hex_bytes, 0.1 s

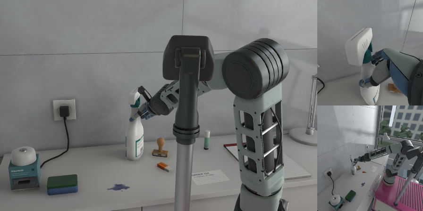R -76 469 1214, -71 67 22, 29 -1 96, 58, tips 12 4 105, 17 74 105, 4 75 105, -11 75 102, -23 76 91. Camera 1441, 1 33 94, 100 -2 0

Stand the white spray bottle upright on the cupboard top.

7D180F7BB80080080049A800800800800800800800800800814809800800800800
